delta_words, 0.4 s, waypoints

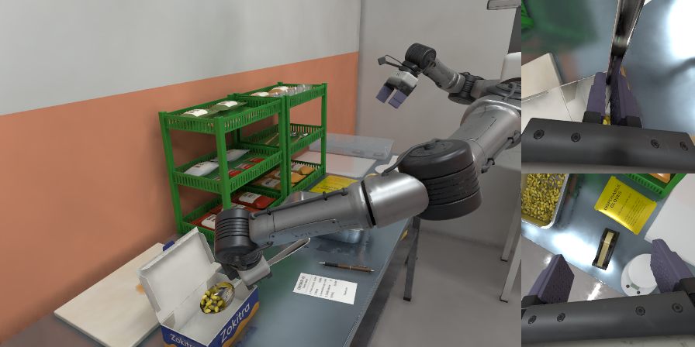R 436 226 1233, -58 82 -4, -10 -2 100, 94. L -37 451 599, 11 83 54, 46 44 -77, 10. Camera 566, -2 36 93, 100 5 0

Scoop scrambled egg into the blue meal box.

R right 0 tipaway 0 L left 6 near 4 tipaway 15 ccw 8 tipright 1 close 10
